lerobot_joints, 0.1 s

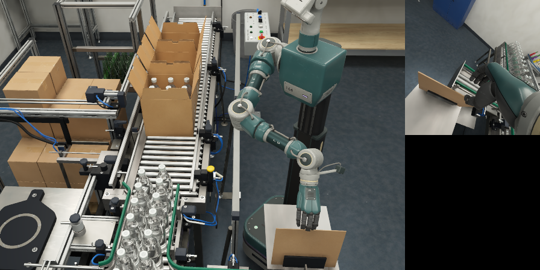R joints 72 -16 -90 74 41 -67 56, 462 349 284, 1 1 -100, 77 64 1, 39, tips 15 20 124, 21 74 125, 4 74 125, -13 74 121, -27 76 110. Torso joints 834. Base. Camera 1326 733 1436, -52 -55 -65, -71 71 -3
{"j1.pos": 71.9, "j2.pos": -16.0, "j3.pos": -90.2, "j4.pos": 73.5, "j5.pos": 41.0, "j6.pos": -66.6, "j7.pos": 56.5, "grip.pos": 41, "thumb_x.pos": 14.8, "thumb_y.pos": 20.0, "thumb_z.pos": 123.7, "index_x.pos": 21.3, "index_y.pos": 74.0, "index_z.pos": 124.9, "middle_x.pos": 3.5, "middle_y.pos": 74.3, "middle_z.pos": 125.2, "ring_x.pos": -13.0, "ring_y.pos": 74.1, "ring_z.pos": 121.3, "little_x.pos": -27.1, "little_y.pos": 76.2, "little_z.pos": 109.6, "t1.pos": 834.0, "forward.pos": 0.0, "left.pos": 0.0, "turn_left.pos": 0.0}

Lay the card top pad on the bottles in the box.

{"j1.pos": 71.8, "j2.pos": -16.0, "j3.pos": -90.2, "j4.pos": 73.6, "j5.pos": 41.0, "j6.pos": -66.5, "j7.pos": 56.5, "grip.pos": 41, "thumb_x.pos": 15.0, "thumb_y.pos": 20.6, "thumb_z.pos": 123.8, "index_x.pos": 21.2, "index_y.pos": 74.1, "index_z.pos": 124.9, "middle_x.pos": 3.6, "middle_y.pos": 74.4, "middle_z.pos": 125.1, "ring_x.pos": -13.0, "ring_y.pos": 74.2, "ring_z.pos": 121.3, "little_x.pos": -27.0, "little_y.pos": 76.2, "little_z.pos": 109.6, "t1.pos": 834.0, "forward.pos": 0.0, "left.pos": 0.0, "turn_left.pos": 0.9}
